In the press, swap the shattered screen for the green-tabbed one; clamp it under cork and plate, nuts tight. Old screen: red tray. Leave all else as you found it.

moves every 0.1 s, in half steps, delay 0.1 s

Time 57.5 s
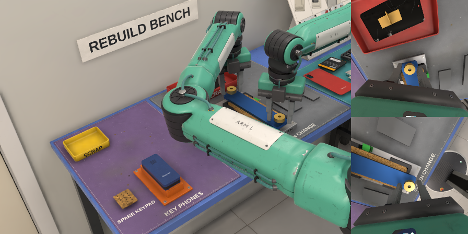C536 R549668470500600500593501462042e629616517 L519667511502600501598498520042e491623422

R503498499500388500500 L501496498500386500500
R501498498500386500500 L501498498498388499500e506504507
R501498498502386501500 L501498498498386499500
R501498498502386501500 L501498498498386499500
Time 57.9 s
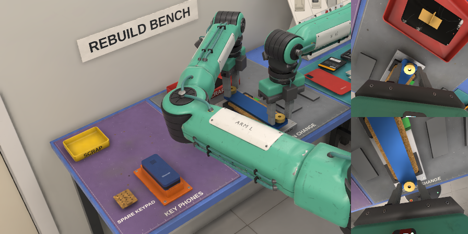C536 R549668470500600500586501551042e629616517 L520667511502600501543498590042e490623422

R501498498500386500500 L501498498498386499500e506504507
R501498498500386500500 L501498498497388501500
R501500498500386500500 L501498498499388502500
R501500498502386501500 L501500498500386500500e504504506
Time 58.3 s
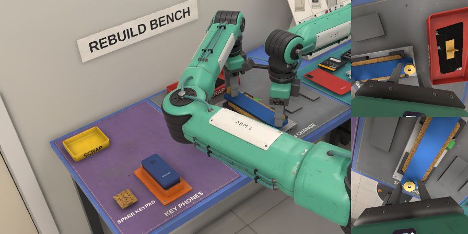C536 R549668470499600500530500595042e629617517 L519667511502600501472500596042e491624422

R501498498502388501500 L501498498500386500500
R501498498501388498500 L501496498498388499500
R501498498501386498500 L503498499498388499500e505506504
R501498498500388500500 L501498498498386499500
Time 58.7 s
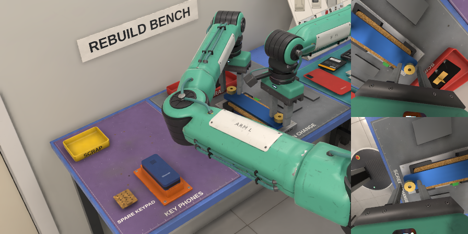C536 R549668470500600500449499586042e629618517 L519667511502600501410501543042e491625422

R503498499500388500500 L501498498500386500500
R501496498500386500500 L501496498500386500500e503502503
R501498498500386500500 L502498496498386499500
R501498498500386500500 L501498498498388499500
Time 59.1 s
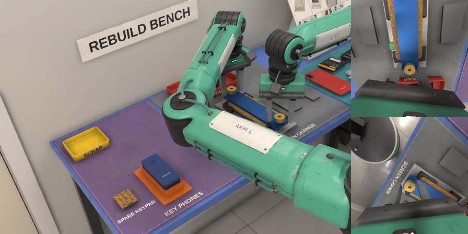C536 R549668470499600500400499509042e629619517 L520667511502600501412502452042e491626422

R501500498502386501500 L501500498498388499500
R501500498502388501500 L501498498498388499500e505506504
R501498498501386498500 L501498498500386500500
R501498498501388498500 L501498498499386502500
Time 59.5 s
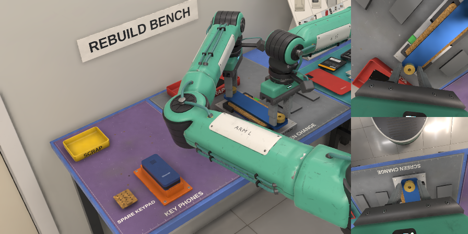C536 R549668470499600500426499432042e629620517 L519667511502600501476501403042e491627423

R501500498500388500500 L501498498498386499500e505506504
R501498498500386500500 L503498499498386499500
R501498498502394501500 L501498498500394500500
R501498498502432501500 L502498496500434500500
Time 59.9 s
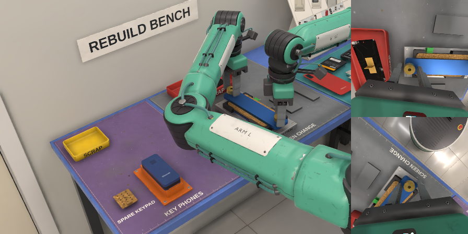C536 R549668470499600500500500400042e629620517 L520667511502600501556499417042e492629423

L501496498500476500500
hold
R503498499500500500500
hold
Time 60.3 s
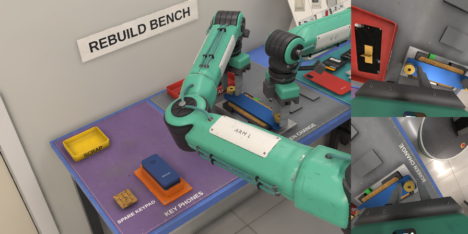C536 R549668470499600500520500402042e629620517 L520667511502600501571499430042e492630423

hold
R501500498500506500460 L501498498500506500460
R501500498500520500460 L501498498500518500460
R501498498500556500460 L501498498502554501460
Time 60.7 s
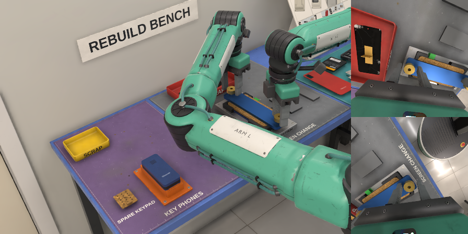C536 R550668470499600500517500401030e629621517 L520667511502600501569499427042e492630423

R501498498500592500500e498494499 L501498498502590501500e501492503
R501498498500608500500 L501498498502608501500
R501498498500612500500 L501498498502612501470e501490503
R501498498499614502500 L501498498502614501500
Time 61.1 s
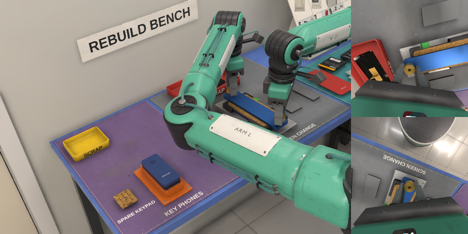C536 R549668470500600500453500412027e629620517 L520667511502600501510501401029e491629423

R501498498499614502500 L501498498502614501500
R501498498499614502500 L501498498502614501500e501492503
R501498498499614502500 L501498498502614501500
R501498498499614502500e504496502 L501498498503614499500
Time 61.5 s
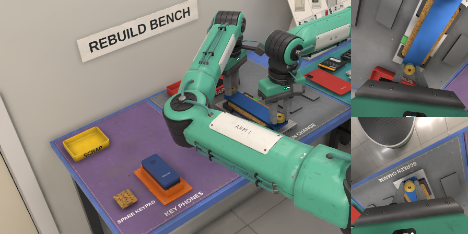C536 R549668470500600501403500476027e628619517 L520667510501600501433501426029e491627423

R501498498499614502500 L501498498503612499500
R503498499499614502500 L501498498503614499500
R503498499499612502500 L501498498503614499500e501496503
R503498499499614502500 L501498498502614501500
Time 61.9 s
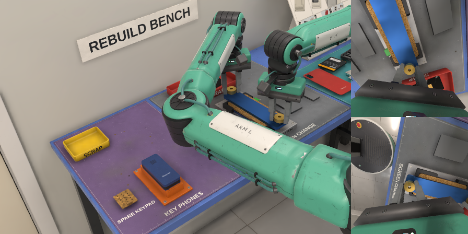C536 R549668470500600500412500548027e628618517 L519667510502600501401502490029e491626422

R503498499500614500500 L503498499502614501500
R503498499500612500500 L503498499500612500500e505496504
R503498499500614500500 L503498499502614501500
R503498497500614500500 L503498499503614499500
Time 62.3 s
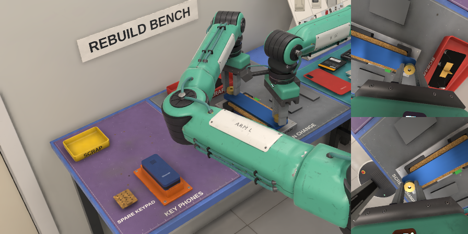C536 R549668470499600500476500597027e629618517 L519667510502600501426501567029e491624422

R503498497500614500500 L503498499503614499500e500496500
R503498497500614500500e502494501 L503498499502612501500
R503498497499612502500 L503498499502612501500
R503498497499614502500 L503498499502614501500
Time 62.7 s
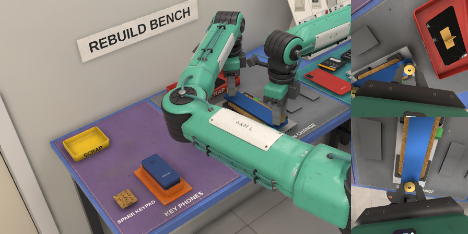C536 R549668470500600501565500576027e629617517 L519667511502600501510499599029e491623422

R502498496499614502500 L503498497503614499500
R502498496499614502500 L502498496503614499500
R502498496499612502500 L502498496503614499500e501496503
R502498496499612502500 L502498496503614499500
